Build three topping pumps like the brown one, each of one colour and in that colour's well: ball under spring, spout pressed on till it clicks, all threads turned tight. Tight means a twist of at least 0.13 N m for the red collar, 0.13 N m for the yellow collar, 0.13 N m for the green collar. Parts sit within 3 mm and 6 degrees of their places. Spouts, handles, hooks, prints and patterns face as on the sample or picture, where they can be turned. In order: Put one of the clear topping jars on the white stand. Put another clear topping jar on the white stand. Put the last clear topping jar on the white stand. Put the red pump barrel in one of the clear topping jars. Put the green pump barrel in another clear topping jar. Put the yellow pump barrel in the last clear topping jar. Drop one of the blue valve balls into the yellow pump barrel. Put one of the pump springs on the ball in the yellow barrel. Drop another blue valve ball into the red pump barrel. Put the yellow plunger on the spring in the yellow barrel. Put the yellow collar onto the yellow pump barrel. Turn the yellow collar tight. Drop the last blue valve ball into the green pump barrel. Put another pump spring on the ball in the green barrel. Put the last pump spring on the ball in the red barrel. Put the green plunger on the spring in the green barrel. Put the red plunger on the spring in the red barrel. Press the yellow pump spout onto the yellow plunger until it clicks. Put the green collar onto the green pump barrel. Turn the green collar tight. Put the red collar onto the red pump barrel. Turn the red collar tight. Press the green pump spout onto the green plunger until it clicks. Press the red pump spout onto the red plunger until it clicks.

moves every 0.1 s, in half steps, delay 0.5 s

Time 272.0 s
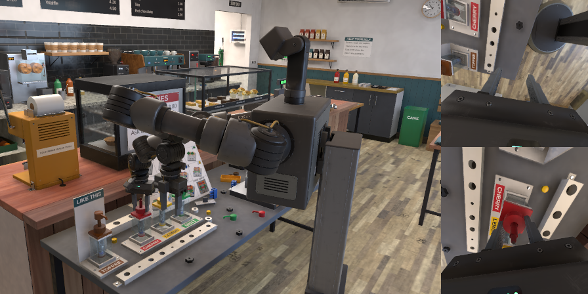C517 R424677595500600500404500527041e485586594 L462649537500600500582500443053e439549490

R500500500500626500500e499500502
R499500502502626501500e499498502
R499500502502624501500e500500500
R499500502500624500500e499500502
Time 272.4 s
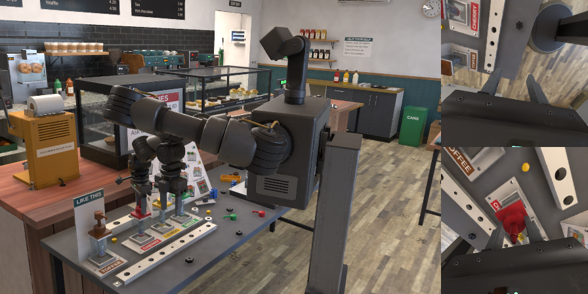C517 R424677595500600500454500589041e486588593 L462649537500600500582500443053e439549490

R500500500500626500500e501502498
R500500500500626500500e498500499
R500500500501626498500e499500497
R500500500501624498500e500498500
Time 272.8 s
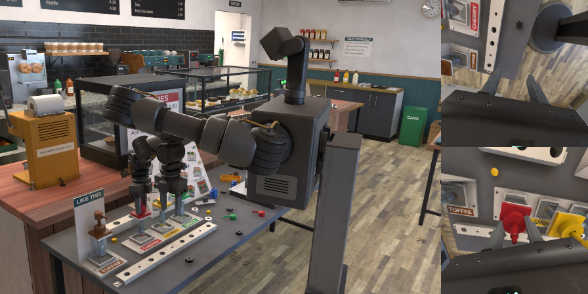C517 R424677595500600500535500594041e486588593 L462649537500600500582500443053e439549490

R499500502501626498500e500498500
R501500503500626500500e498502499
R502500501500626500500e500502500
R502500501500626500500e501504498
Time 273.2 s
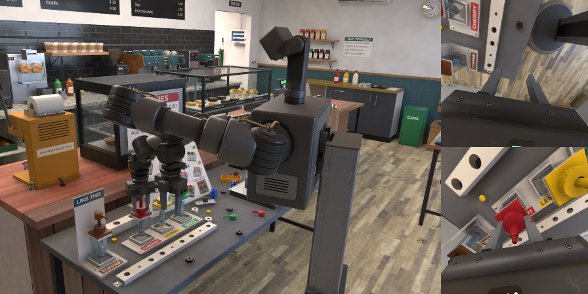C517 R424677595500600499593500537041e486588593 L462649537500600500582500443053e439549490

R502500501501626498500e499500497
R502502501501626498500e501500498
R502502501501626498500e500498500
R502500501500624500500e500500500
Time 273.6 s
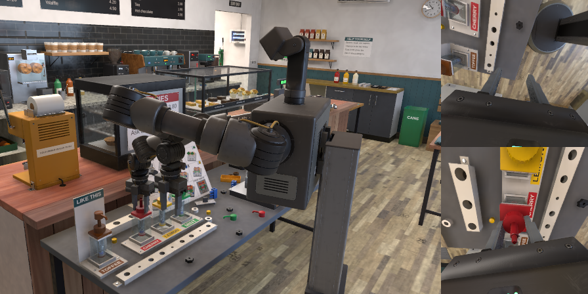C517 R424677595500600499590500457041e486588593 L462649537500600500582500443053e439549490

R502500501500624500500e503510490
R501500503500626500500e503514486
R502500501500620500510e501510489
R502500501500582500508
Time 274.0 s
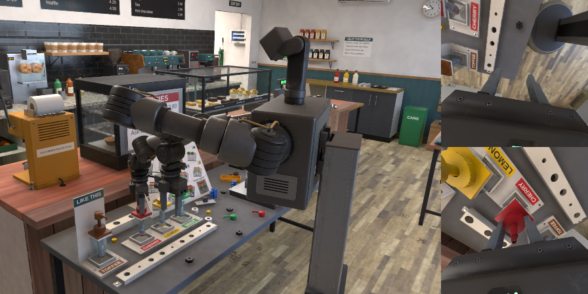C517 R424678595500600500528500404041e486588593 L462649537500600500582500443053e439549490

R501500498500538500500
hold
R500500500
hold
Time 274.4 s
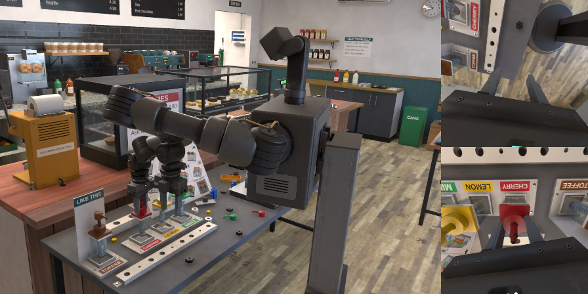C517 R424678595500600500448500414041e486589592 L462649537500600500582500443053e439549490

hold
hold
hold
R500500500500454500500e495478522
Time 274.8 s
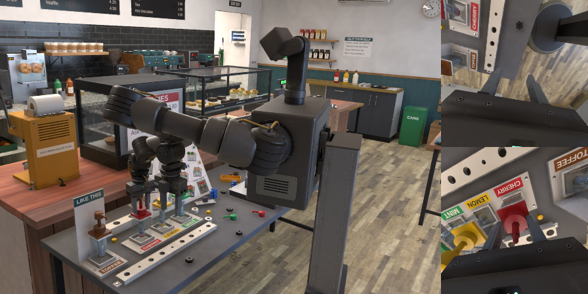C517 R424678595500600500428500431049e486590591 L462649537500600500582500443053e439549490

R500498500500408500500
R500498500500378500500e494466530
R500500500500374500500
R501500498500374500500e499484511
R500498500500374500500e499488506
R501500498500376500500e499496502
R500500500500374500500e500500500
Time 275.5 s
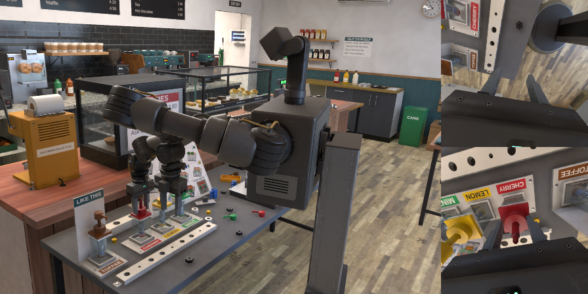C517 R424678595500600500449500414049e486587594 L462649537500600500582500443053e439549490

R500500500500376500500e501502498
R502498501500374500500e501502498
R503500499500376500500e500498500
R501500498500374500500
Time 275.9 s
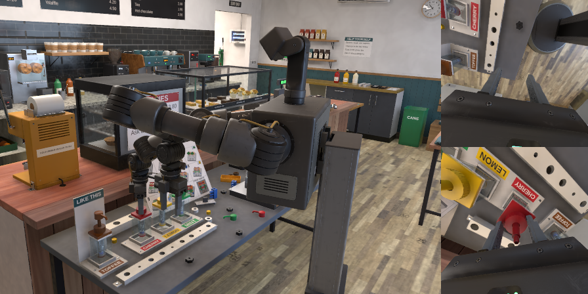C517 R424678595500600500530500405049e485583597 L462649537500600500582500443053e439549490

R500500500500374500500
R500498500500374500500
R502500501500374500500
R502500501500374500500
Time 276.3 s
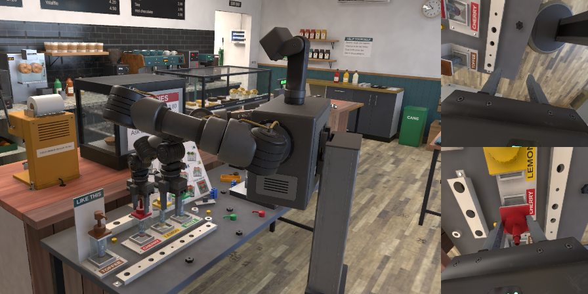C517 R424678595500600500590500457049e485583596 L462649537500600500582500443053e439549490

R502500501500374500500
R502500501500374500500
R500500500500374500500
R500500500500376500500
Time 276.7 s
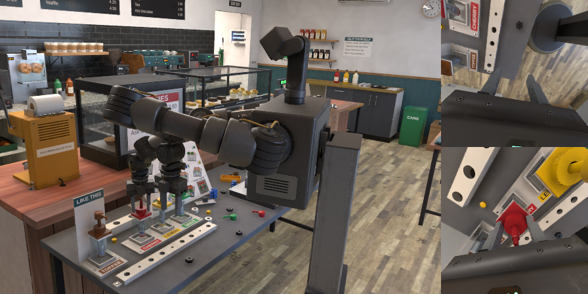C517 R424678595500600500592500538049e485583596 L462649537500600500582500443053e439549490

R500500500500376500500
R500500500500376500500
R499500502500376500500
R499500502500374500500
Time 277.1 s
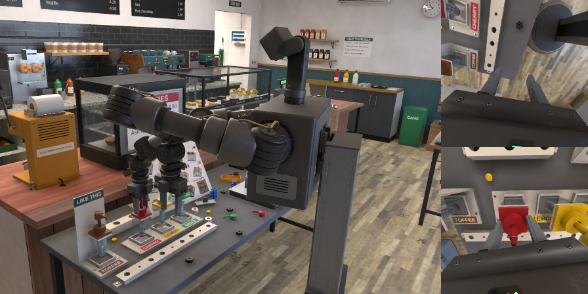C517 R424678595501600500533500594049e485582596 L462649537500600500582500443053e439549490

R500500500500374500500
R500498500500374500500
R500498500500376500500
R500500500498382499500
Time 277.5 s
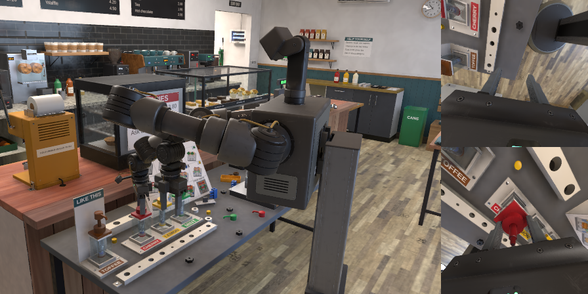C517 R424678595500600501453500588049e485582596 L462649537500600500582500443053e439549490

R500500500498420499500
hold
hold
R500500500500500500488
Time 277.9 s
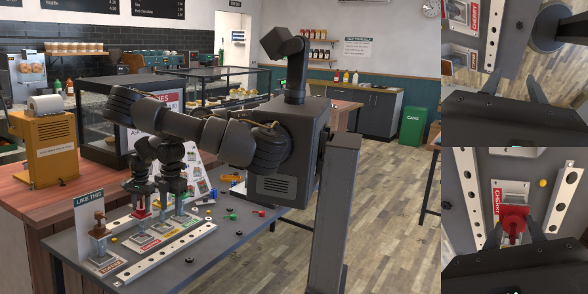C517 R424678595500600501403500525049e485582597 L462649537500600500582500443053e439549490

hold
hold
hold
R502500501502508501500
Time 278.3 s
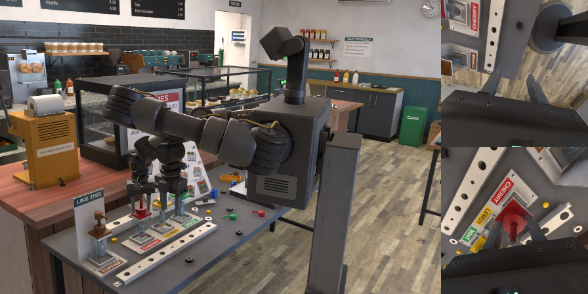C517 R424678595500600500405500469049e485582597 L462649537500600500582500443053e439549490

R502500501502544501495
R502500501500584500500e502530483
R500500500500610500500
R502500501500616500500e502530474
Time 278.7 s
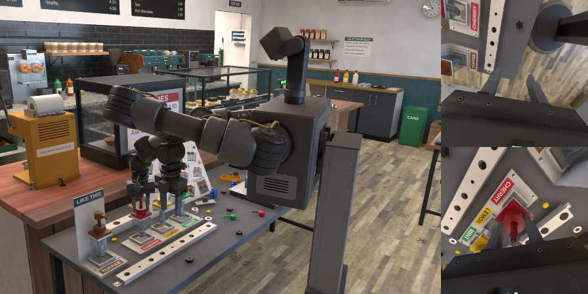C517 R424678595500600500405500469042e485582597 L462649537500600500582500443053e439549490

R503500499501618498500e503512486
R501500498500618500500e501504494
R500500500500616500500e500500500
R500500500500616500500e499498502
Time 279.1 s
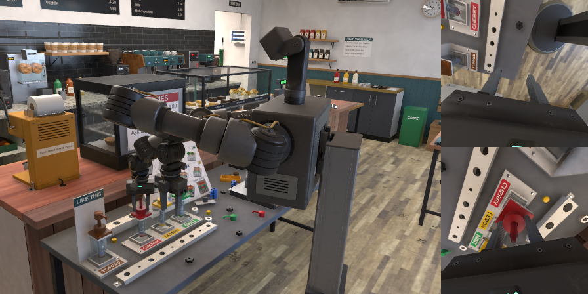C517 R424678595500600500400500494041e485584596 L462649537500600500582500443053e439549490

R499500502500616500500e502502501
R499500502502618501500e501502498
R500502500502618501500e500500500
R498500499500618500500e500500500
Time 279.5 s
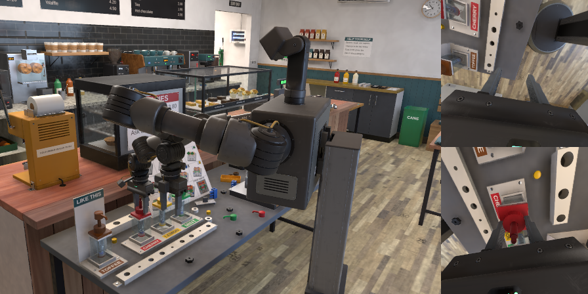C517 R424678595500600500425500566041e486588593 L462649537500600500582500443053e439549490

R499500502500616500500e501502498
R499500502500618500500e502502501
R499502502503618499500e500498500
R501502503503620499500e503502499
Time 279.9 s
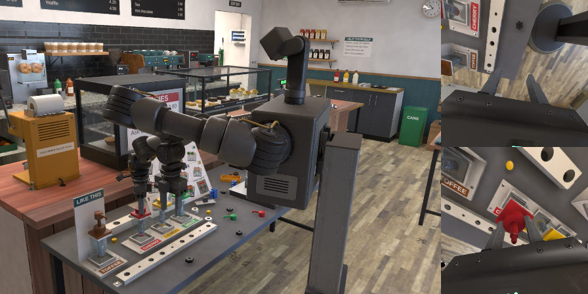C517 R424678595501600500493500600041e486588593 L462649537500600500582500443053e439549490

R501502503501624498500e502504496
R501502503500624500500e500502500
R502502501500622500505e499500502
R501502503500626500500e502504501
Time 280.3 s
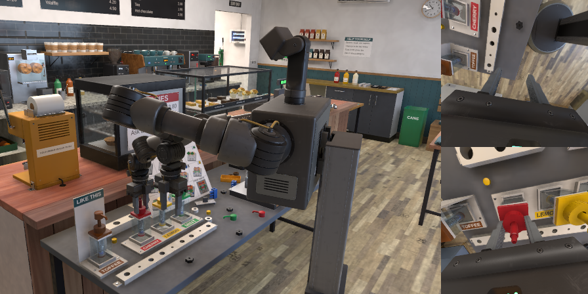C517 R424678594500600499571501571042e486588593 L462649537500600500582500443053e439549490

R501502503500624500500e501504498
R499502502500622500500e501504498
R498502499500622500500e503502499
R497502501500624500500e501502498
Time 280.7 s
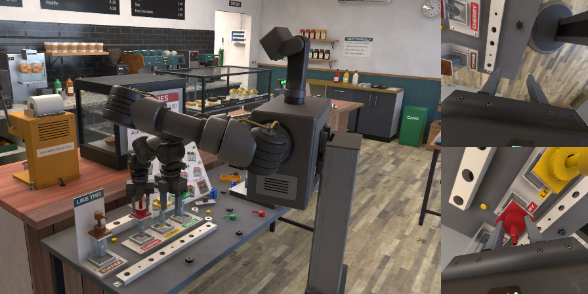C517 R424678594500600499599500512042e486588593 L462649537500600500582500443053e439549490

R497502501499622502500e502504501
R495502502499616502500e500504500
R498502504500580500500
R496502503502540501500
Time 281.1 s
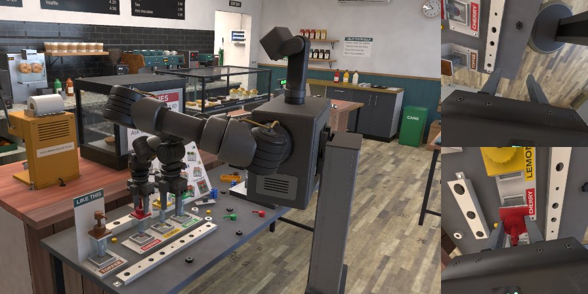C517 R424678595500600500579500439042e486588593 L463649537500600500582500443053e439549490

hold
R498504504502506501500
hold
R498502504502500501500
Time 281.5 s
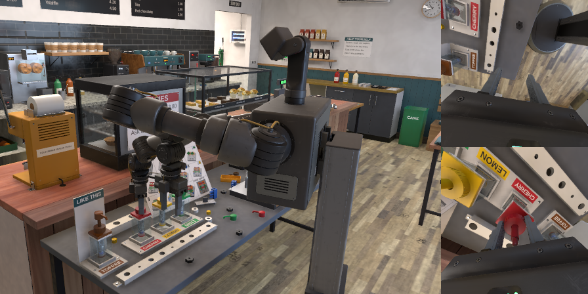C517 R424678595500600499514499401042e486588593 L462649537500600500582500443053e439549490

R498500504502492501500
R498498504502488501512
R499498502500488500500
hold
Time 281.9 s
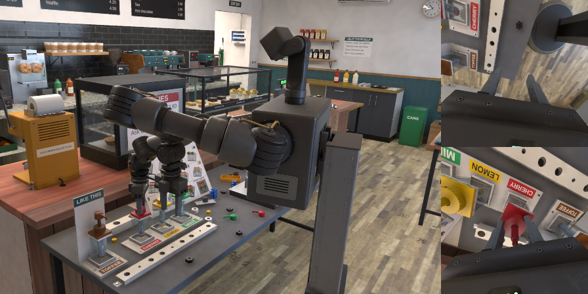C517 R424678595500600499498499400041e486589592 L463649537500600500582500443053e439549490

hold
hold
hold
hold
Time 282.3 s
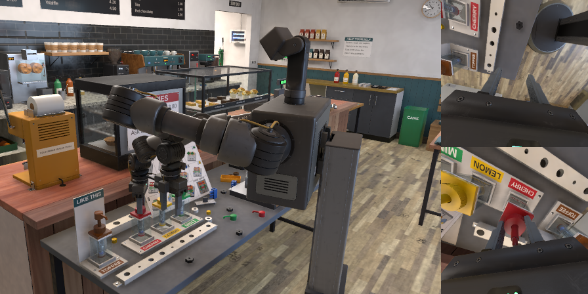C517 R424678595500600500503500400041e486588593 L462649537500600500582500443053e439549490

hold
hold
R500488500
R500472500
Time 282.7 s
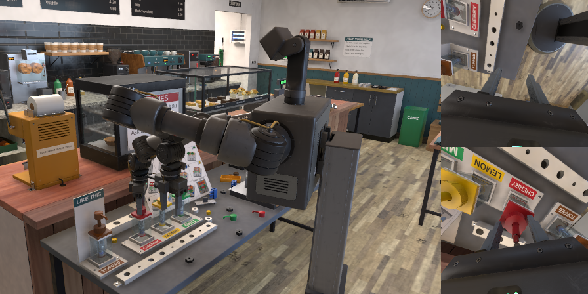C517 R424677595500600500505500400053e486588593 L462649537500600500582500443053e439549490

R500450500e493448528
R501438498
R502428501
R505428503500500500494
R519438512
R537452521500498500500
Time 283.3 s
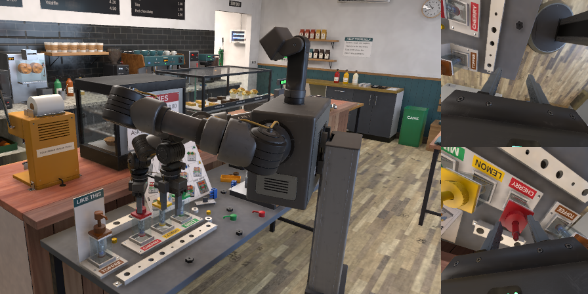C517 R424675595500600500504500400053e485586594 L462649537500600500582500443053e439549490

R564470537
R585484550500496500500
R599492557498496499500e549464637
R604496560498496499500
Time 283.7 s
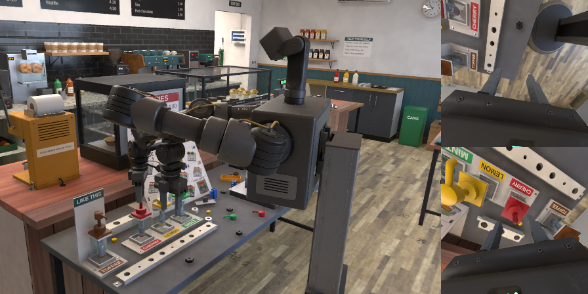C517 R424663595500600500504500400053e484574601 L462649537500600500582500443053e439549490

R605506558499496497500
R603522554501496498500
R598540554501496498500
R594550552498496499500
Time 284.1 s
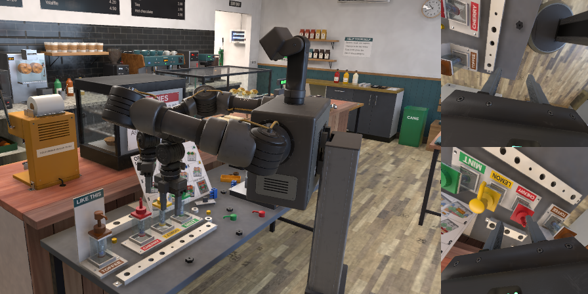C517 R434656601499600500506500400047e489564621 L462649537500600500582500443053e439549490

R590558552e554528570
R590558552498496499500
R590558552501496498500
R591558551501496498500
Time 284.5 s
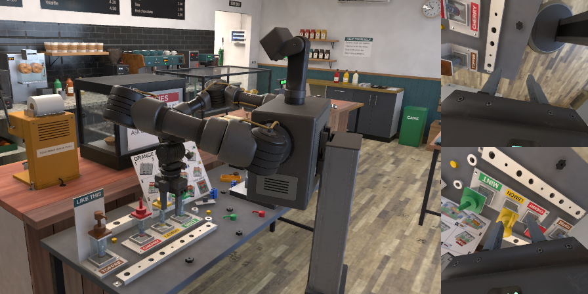C517 R454657612499600500509500400047e499561643 L462649537500600500582500443053e439549490

R589558550500496500500
R591558551500496500500
R590558552500496500500
R588558552e578548546
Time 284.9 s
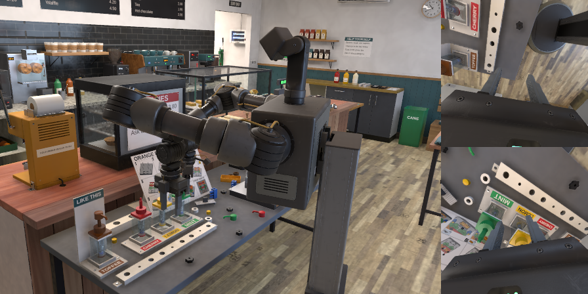C517 R471667622499600499511500401047e510566658 L462649538500600500582500443053e439549490

R589558550500496500500e585546545
R589558550
R589556550500496500500e592542535
R585556550500496500500e595544530
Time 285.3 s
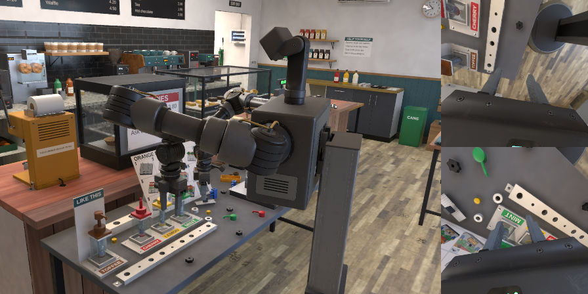C517 R489678632499600500514500401047e523573669 L462649537500600500582500443053e439549490

R574550544
R559544534
R538534522
R521526511500498500500
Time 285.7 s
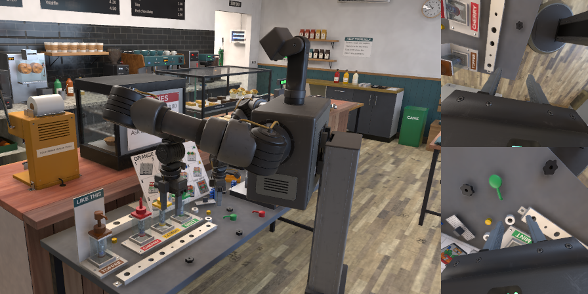C517 R506689642499600500516500401047e539582678 L462649537500600500582500443053e439549490

R509518505
R504512502
R502508501
R500506500
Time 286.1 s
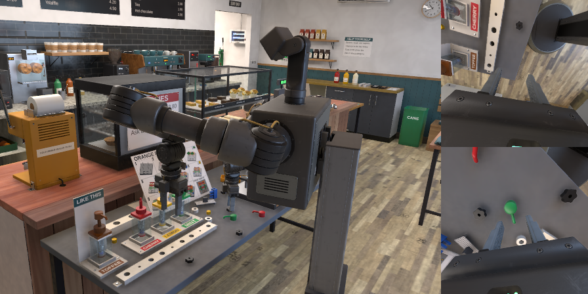C517 R520699650500600499518500402047e554588682 L463649538500600500582500443053e439549490

hold
hold
hold
hold
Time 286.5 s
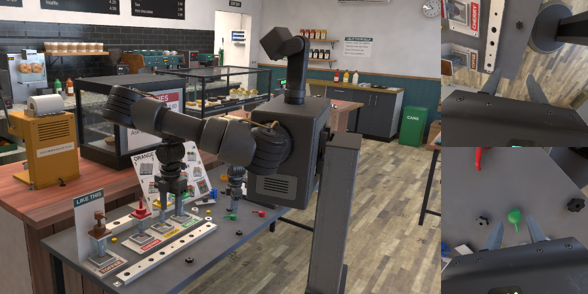C517 R523704652500600499519500402047e557591682 L462649537500600500582500443053e439549490

R499508497501504498500
R499520497503506499500
R499532497
R500536500
R500534500500502500500
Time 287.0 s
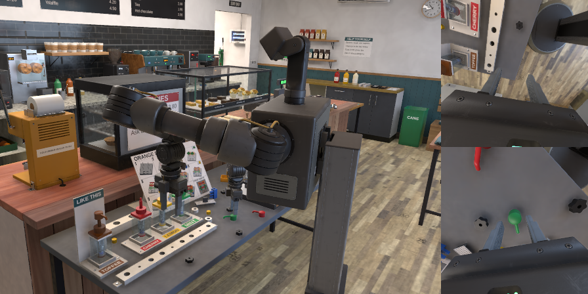C517 R523704652500600499519500402047e557591682 L462649537500600500582500443053e439549490

R500526500500502500470
R500514500
R500506500
hold
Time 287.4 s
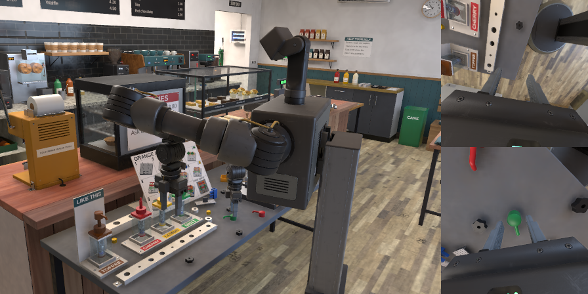C517 R523708652500600501516501401047e555594681 L462649537500600500582500443053e439549490

hold
hold
R500498500
R500488500
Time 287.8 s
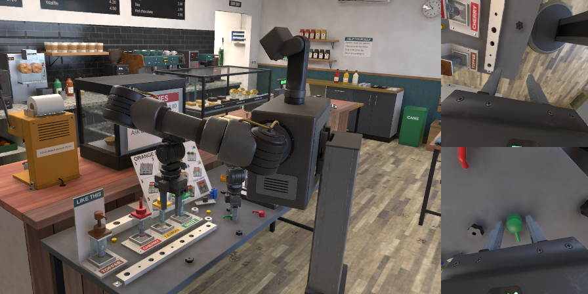C517 R523713652500600501515501401045e554597680 L462649537500600500582500443053e439549490

R500472500
R496452498500496500500e504466511
R487436495500488500500
R468428493500462500500
R449426490500436500500
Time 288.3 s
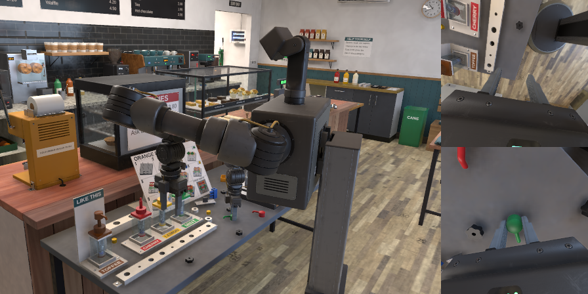C517 R523713652500600501515501401031e554597680 L462649537500600500582500443053e439549490

R434426489500418500500
R428426488501412498500e439446487
R426426487501410498500e435442483
R425424484500410500500e438442480
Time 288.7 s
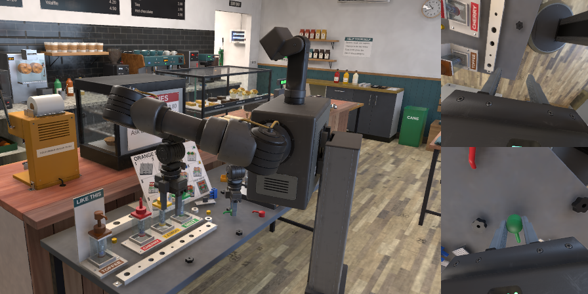C517 R522705652500600501519501402031e554592682 L462649537500600500582500443053e439549490

R427424485500410500500e444444478
R427426485500412500500e448446478
R427426485500412500500e448440474
R426426487500410500500
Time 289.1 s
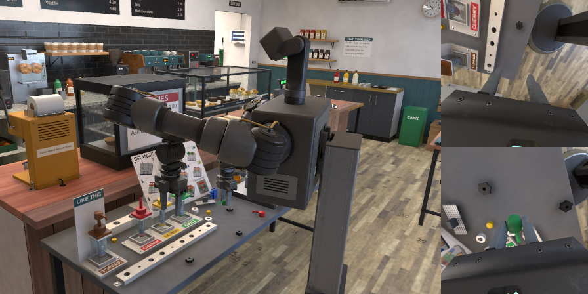C517 R511691650499600500562501422031e547583681 L462649537500600500582500443053e439549490

R424426486500410500500
R422428485500410500500
R419438483502412501500
R419452483502414501500
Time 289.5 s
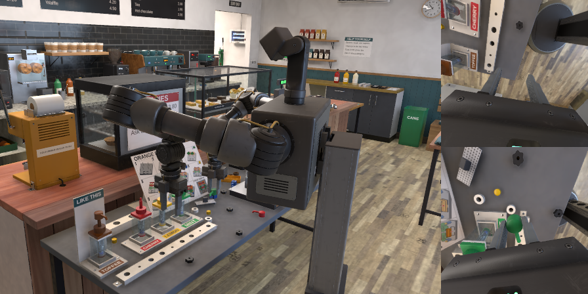C517 R495675647500600500597500477031e534569676 L462649537500600500582500443053e439549490

R425470484500424500500e448472453
R437486488500440500500e455478457
R459500493499460502500
R475506496499476502500
